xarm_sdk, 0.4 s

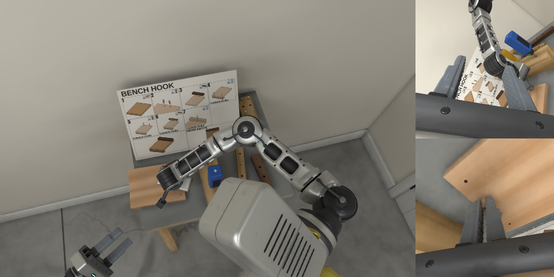R 477 -41 39, 13 -23 -96, 86 51 0, 6. L 384 217 324, 0 -100 0, -34 0 -94, 51. Base. Camera 104 177 1253, 32 -31 -90, -70 -71 0
right.set_servo_cartesian([476.9, -40.6, 39.4, -179.9, 15.2, 120.8])
right.set_gripper_position(48)
left.set_servo_cartesian([384.0, 216.6, 323.5, -90.1, -19.9, -179.8])
left.set_gripper_position(394)
base.move(0.0, 0.0, 0.0)

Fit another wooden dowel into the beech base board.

right.set_servo_cartesian([476.8, -40.3, 40.0, -180.0, 15.2, 120.8])
right.set_gripper_position(125)
left.set_servo_cartesian([384.9, 216.6, 323.0, -90.1, -20.0, -179.8])
base.move(0.2, 0.1, 0.0)
